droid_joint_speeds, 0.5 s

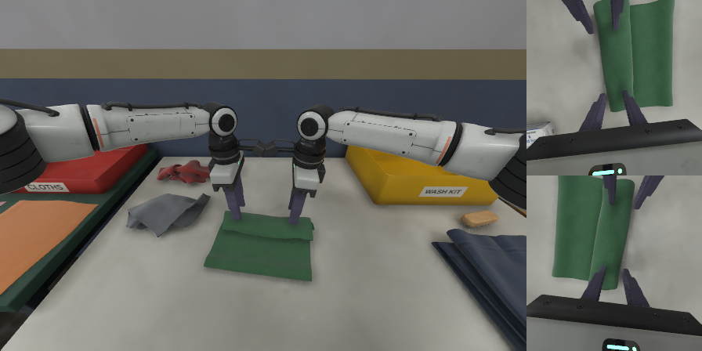R joints 97 22 -97 77 99 -83 -30, 539 -82 50, 2 8 -100, 100 -10 1, 40. L joints 103 16 -108 69 110 -77 -47, 553 70 50, 0 -9 -100, -99 10 -1, 40. Torso joints 283. Base. Head 0 36. Camera 158 0 449, 81 0 -58, 0 -100 0

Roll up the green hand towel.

[-0.07, -0.02, -0.02, -0.03, -0.04, 0.06, -0.01, 0.69, -0.07, -0.04, -0.05, -0.07, 0.02, 0.06, -0.05, 0.69, -0.002, 0.000, 0.000, 0.000, 0.00, 0.00]
